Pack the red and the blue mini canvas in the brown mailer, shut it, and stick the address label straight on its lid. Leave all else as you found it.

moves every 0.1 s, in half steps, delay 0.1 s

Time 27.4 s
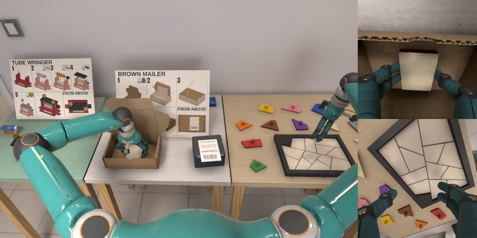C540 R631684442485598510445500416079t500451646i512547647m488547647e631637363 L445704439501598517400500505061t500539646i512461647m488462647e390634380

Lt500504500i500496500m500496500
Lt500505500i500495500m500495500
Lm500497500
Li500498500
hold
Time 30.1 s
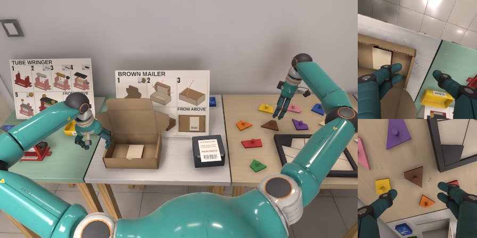C540 R597684482483598506467500405079t500451646i512547647m488547647e617637405 L412678424496598517402500480060t500539645i512462646m488462646e375626350

B526488572
B524489566
B521490559
B517491549
B513494536
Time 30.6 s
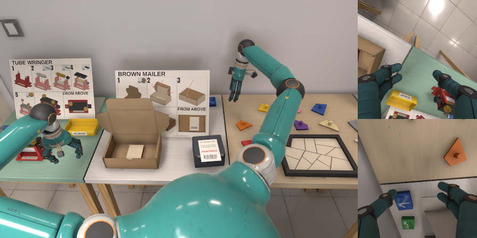C540 R552684514483598501493500400079t500451646i512547647m488547647e591637445 L388678410492598516411500455060t500539645i512462646m488462646e372626329

B508496523
B503498510
hold
hold
hold
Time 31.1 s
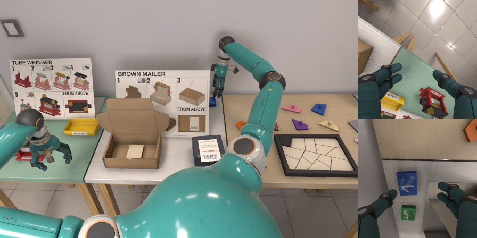C540 R538684521483598500501500400079t500451646i512547647m488547647e581637455 L382678405491598515414500448060t500539645i512462646m488462646e372626323

hold
hold
hold
R483526516
R467550534500502500500
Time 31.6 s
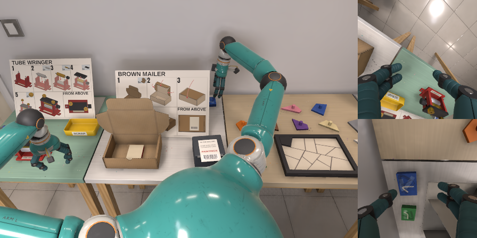C540 R538685521482598500500500400079t500451646i512547647m488547647e581637455 L382678405491598515414500448060t500539645i512462646m488462646e372626323

R461562538
R467560534500504500500
R477556522
R488552511
R497542503502500499500
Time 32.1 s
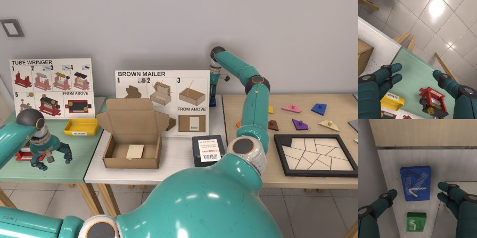C540 R529701529482598499498499400079t500451646i512547647m488547647e570644461 L382678405491598515414500448060t500539645i512462646m488462646e372625323

R500532500
R500516500
R500506500
hold
hold
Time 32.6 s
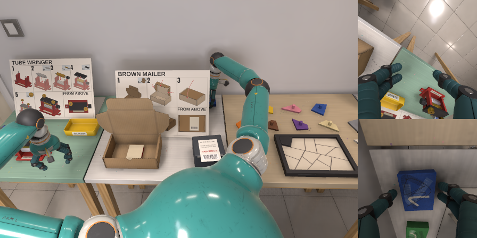C540 R529707530483599500498500400079t500451646i512547647m488547647e570647461 L382678405491598515414500448060t500539645i512462646m488462646e372625323

Rt500505500i500496500m500496500
Ri500495500m500495500
Rt500505500i500495500m500495500
Rt500503500i500495500m500495500
Rt500504500i500495500m500495500
Rt500504500i500495500m500495500
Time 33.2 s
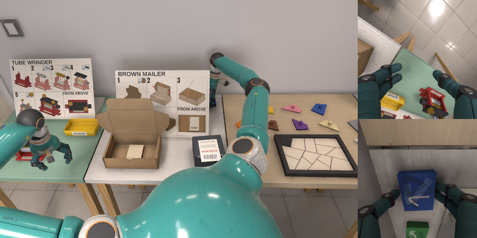C540 R529707530483599500498500400067t500457646i512542646m488542646e570647461 L382678405491598515414500448060t500539645i512462646m488462646e372626323

Rt500505500i500495500m500495500
Rt500505500i500495500m500495500
Rt500502500i500498500m500498500
Rt500508498i500494499m500494499
Rt500515498i500490499m500490499
Rt500517497i500488498m500488498
Rt500517497i500487498m500487498
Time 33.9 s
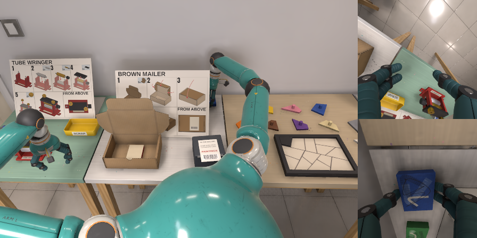C540 R529707530483599500498500400059t500461645i512538646m488538647e570647461 L382678405491598515414500448060t500539645i512462646m488462646e372626323

Ri500486498m500486498
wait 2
R499480498
R499460496
R504452493e506474494
R510448488
R518442482
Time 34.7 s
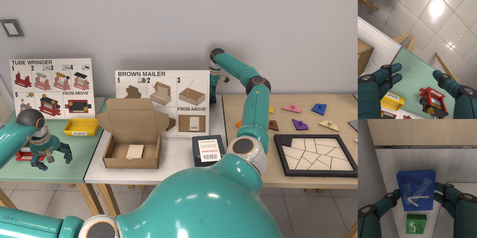C540 R529700529483599501499500400059t500462645i512537646m488537646e571644460 L382678405491598515414500448060t500539645i512462646m488462646e372626323

R522436477
R525434474
R524436476
R515462486
hold
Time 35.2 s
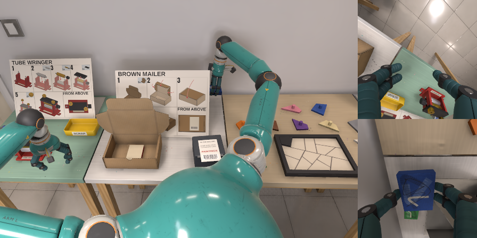C540 R535683523483598501498501400059t500462645i512537646m488537646e578637456 L382678405491598515414500448060t500539645i512462646m488462646e372626323

R500500500
hold
hold
B499502498
B499506494
B498510489
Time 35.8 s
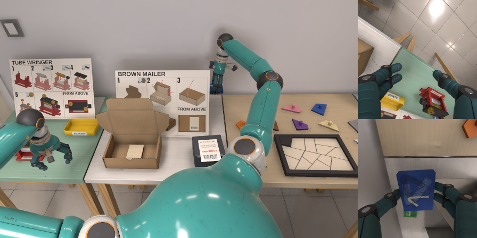C540 R536681522483599501498500400059t500462645i512537646m488537646e579637456 L382678405491598515414500449060t500539645i512462646m488462646e372626323

B497513485
B496517482
B495520478
B495523474
B495527471
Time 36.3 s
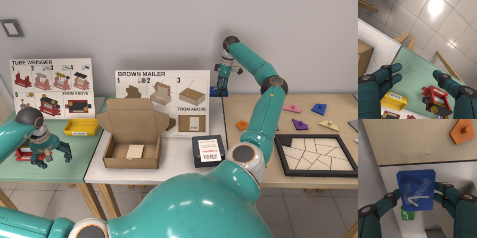C540 R542681514483599502492500400059t500462645i512537646m488537646e580637445 L381678407492598515411500454060t500539645i512462646m488462646e366626326

B494529468
B493532465
B493534464
B493535462
B493536460
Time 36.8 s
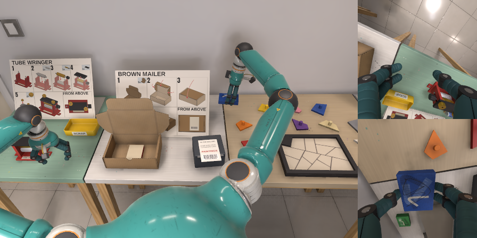C540 R552681497483598504480500402059t500462645i512537646m488537646e582637424 L379678411494598516406500465060t500539645i512462646m488462646e354626332

B493538458
B492539458
B492538458
B493537459
B493538459
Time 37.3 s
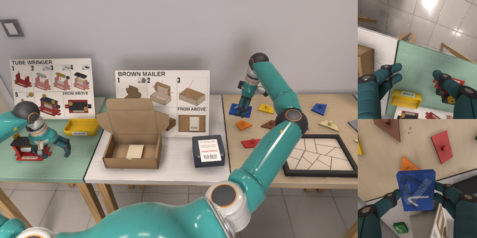C540 R562681474484599507465500407059t500462645i512537646m488537646e580637398 L378678416497598517402500481060t500539645i512462646m488462646e341626343

B493537460
B493535461
B493533464
B493530467
B494528469
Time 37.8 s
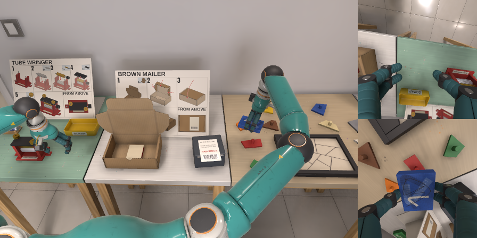C540 R568681451485599509451500413059t500462645i512537646m488537646e574637373 L377678422499598517400500496060t500539645i512462646m488462646e329626355

B495525472
B495523475
B496519479
B497516483
B497512487
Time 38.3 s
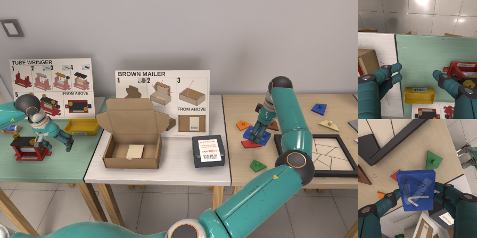C540 R570681435486599510442500418059t500462645i512537646m488537646e568637357 L377678425501598517400500506060t500539645i512462646m488462646e323626364

B498508491
B499504495
hold
hold
hold
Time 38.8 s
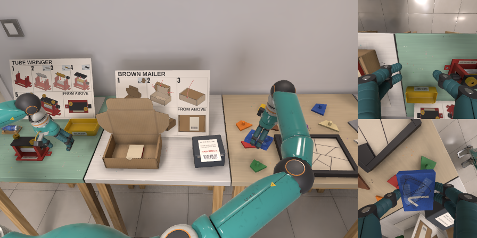C540 R571681431487599511440500420059t500462645i512537646m488537646e566637352 L377678427501598517400500509060t500539645i512462646m488462646e321626367

hold
R454496499500510500500 L512488510501516490500t500496500i500504500m500504500
R409492497498520499500 L525476522499534481500t500488500i500512500m500512500
R392490497499522498500 L527472527501540477500t500488500i500512500m500512500
R394490497498524499500 L526476525503540476500t500488500i500512500m500512500
